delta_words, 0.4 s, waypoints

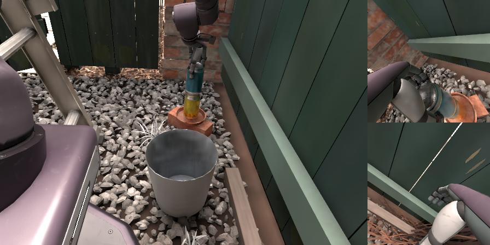R 188 241 -132, 0 100 0, 100 0 6, 114, tips 15 -24 137, 21 109 141, 4 109 141, -13 110 136, -28 111 118. L 80 418 892, 0 100 0, -42 0 -91, 63, tips 15 0 140, 21 -77 141, 3 -78 141, -12 -73 136, -28 -79 121. Camera 698, 5 60 80, 100 -8 0

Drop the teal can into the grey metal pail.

R right 0 tipaway 0 L right 0 close 18t500492500i500504499m501504499r500501500l500505500
